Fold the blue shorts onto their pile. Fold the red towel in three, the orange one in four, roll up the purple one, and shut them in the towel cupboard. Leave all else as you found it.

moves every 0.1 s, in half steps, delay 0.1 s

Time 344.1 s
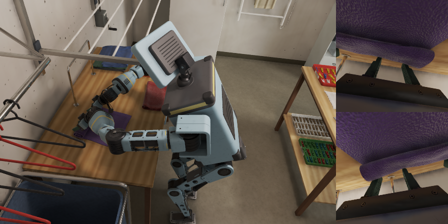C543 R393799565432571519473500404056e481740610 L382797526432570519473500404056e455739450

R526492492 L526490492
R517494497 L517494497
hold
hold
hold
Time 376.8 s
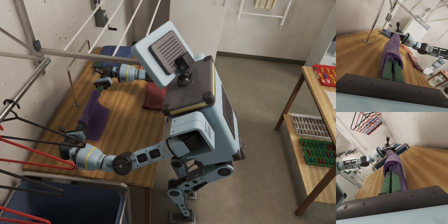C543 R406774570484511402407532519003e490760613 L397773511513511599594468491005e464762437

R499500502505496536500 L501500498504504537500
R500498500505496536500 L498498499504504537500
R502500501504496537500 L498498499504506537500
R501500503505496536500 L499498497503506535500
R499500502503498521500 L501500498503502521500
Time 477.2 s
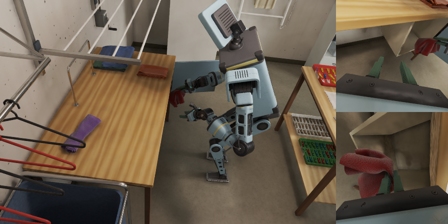C543 R542836671414549511451413506010e658796696 L545817582439557555567500574046e627790492

hold
hold
hold
hold
hold
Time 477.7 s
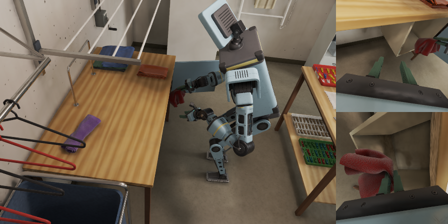C543 R542836671414549511451413506010e658796696 L545817582439557555567500574046e627790492

hold
hold
hold
hold
hold
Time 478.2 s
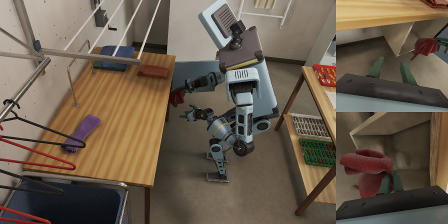C543 R542836671414549511451413506010e658796696 L545817582439557555567500574046e627790492

R473506505501500507500
R446512508501500516500
R434514509500498518500
R436514510502498519500
R435512511502500519500
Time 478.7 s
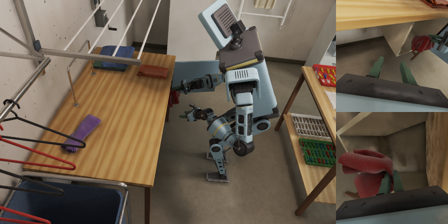C543 R531838673409540511460408505010e653800692 L545817582439557555567500574046e627791492

R436512510500500518500
R435510507500500513500
R435510507502500510500
R431506510501500507500
R433506510502500505500
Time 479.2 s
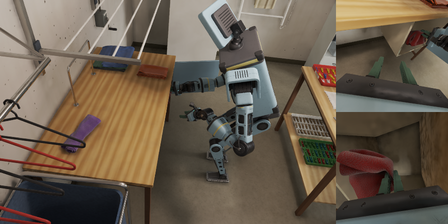C543 R513842675405528511472404503010e640805679 L545817582439557555567500574046e627791492

R432506512501502507500
R438506509
R463504503
R488500503501500503500
hold
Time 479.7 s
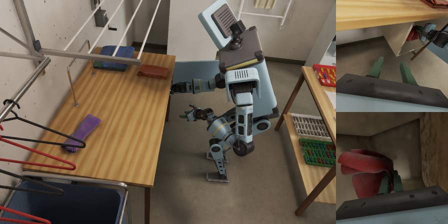C543 R498844677404525511475403503010e624806670 L545817582439557555567500574046e627791492

hold
R500498500500500500500
R500498500
R500496500 L500504500
Re503506517 L500510500e504508502
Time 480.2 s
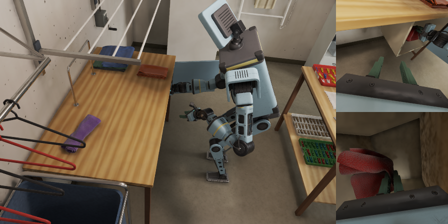C543 R498844677404525511476403503010e624806668 L545817582439557555567500574046e627790492

Re504512529 L502514501e505516504
Re505516531 L502516501e505520504
R498494499e504518533 L500518500e504522502
Re503520535 L500524500e504524502
Re503522535 L500528500e503528504
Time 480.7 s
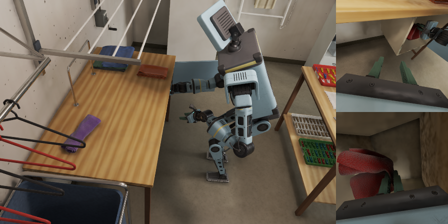C543 R498843677404525511475403503010e625809676 L545822582439558555567500574046e628794492

Re503526532 L500530500e503530504
Re502528534 L500534500e503534504
Re502528534 L500536500e503536504
R500496500e501530531 L500538500e503538504
Re499532530 L500540500e503538504
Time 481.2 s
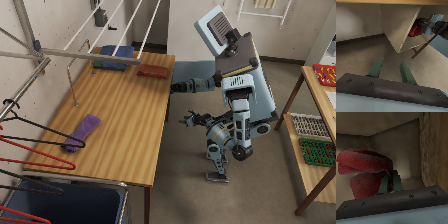C543 R498843677404525512476403503010e625816685 L545831582439557555567500574046e629803493

Re498532528 L500542500e503540504
R500498500e496532527 L500544500e503540504
Re497532525 L500544500e503540504
R500498500e495532524 L500544500e503540504
R500500500e496532522 L498544499e505540504
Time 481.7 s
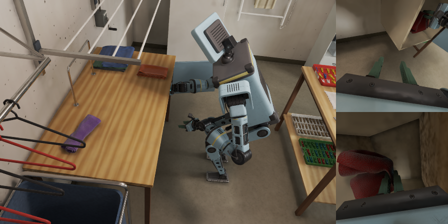C543 R498843677404525512476403503010e624824693 L545843582439557555567500574046e630813494

Re494532522 L498544499e505540504
Re492534521 L500544500e503540504
R501498498500498500500e493534519 L502542501e501540503
R501500498e491534518 L500540500e501540503
Re490536517 L500538500e501540503
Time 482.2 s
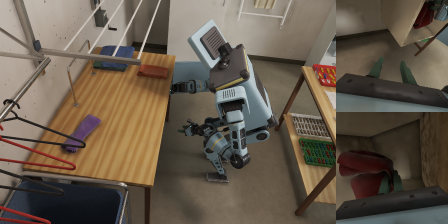C543 R499843677404525511475403503010e623833699 L545855582439557555567500575046e631824495

Re488536516 L500534500e501540503
R500500500e489532515 L500532500e501534503
Re490526511 L500528500e501528503
R500500500e492522507 L500524500e502524501
Re493520506 L500520500e501520503
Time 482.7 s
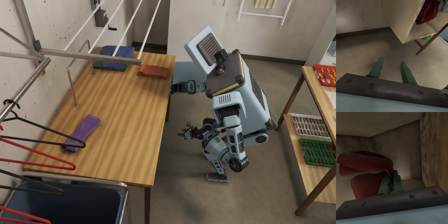C543 R498843677404525511475403503010e620842704 L545863582439557555567500574046e631834495

R500502500e495516506 L500518500e501518503
Re496512505 L500514500e503514504
L500508500e503508504
Le502504501
hold
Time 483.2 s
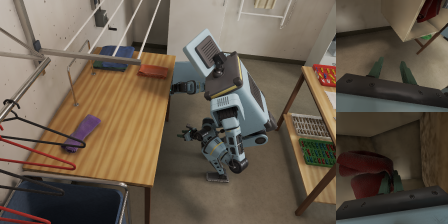C543 R498843677404525511476403503010e618846705 L545867582439557555567500575046e632838496

hold
hold
hold
hold
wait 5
R475504501501500503500
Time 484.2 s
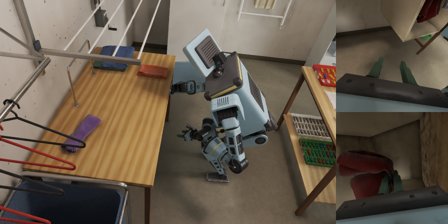C543 R498843677404525511476403503010e618846705 L545867582439557555567500575046e632838496

R449508505501500507500
R439508507501500507500
R441508508501500507500
R441508508501500507500
R439508507501500507500
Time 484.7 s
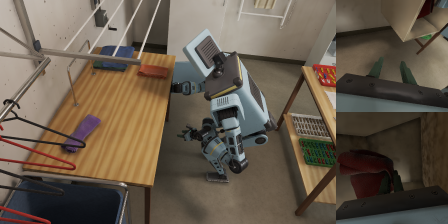C543 R487845678403520511480402502009e610847702 L545867582439557555567500575046e632838496

R442508506501500507500
R446508506499500506500
R465504503
hold
hold
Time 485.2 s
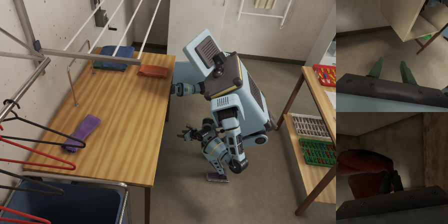C543 R472847680402516511485401502009e599846697 L545867582439557555567500575046e632838496

hold
hold
R474502503502502501500
R447504508
R437502508
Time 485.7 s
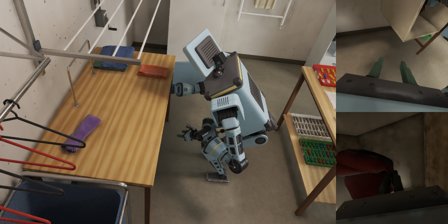C543 R470848680402516512484401502009e597846696 L545867582439557555567500575046e632838496

R438502509
R438502509
R442504506
R465502503
R488500501
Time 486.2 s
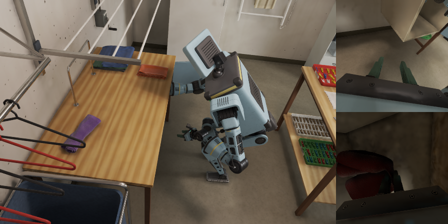C543 R453849682402516512485401501009e583841691 L545867582439557555567500575046e632838496

hold
hold
hold
hold
hold
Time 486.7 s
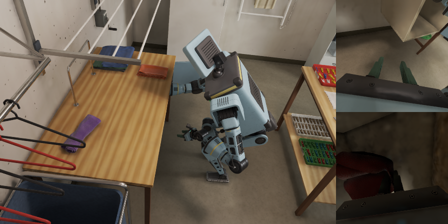C543 R452849682402516512484401501009e581840690 L545867582439557555567500575046e632838496

hold
hold
hold
hold
hold
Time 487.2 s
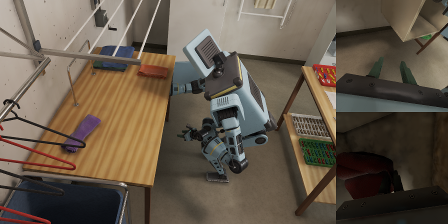C543 R452849682402516512484401501009e581840690 L545867582439557555567500575046e632838496

hold
hold
hold
hold
hold
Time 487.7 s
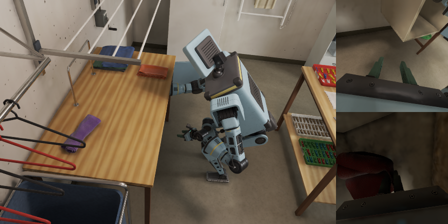C543 R452849683402516512484401501009e581840690 L545867582439557555567500575046e632838496

hold
hold
hold
hold
hold
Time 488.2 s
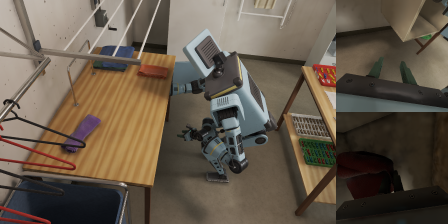C543 R452849683402516512484401501009e581840690 L545867582439557555567500575046e632838496

hold
hold
hold
hold
hold
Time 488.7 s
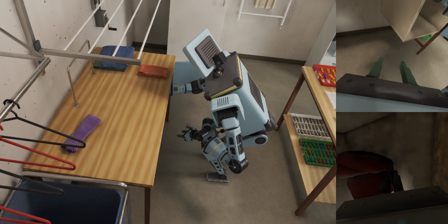C543 R452849682402516512484401501009e581840690 L545867582439557555567500575046e632838496

hold
hold
hold
hold
hold
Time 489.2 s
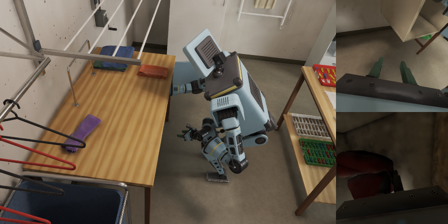C543 R452849682402516512484401501009e581840690 L545867582439557555567500575046e632838496

hold
hold
hold
hold
hold
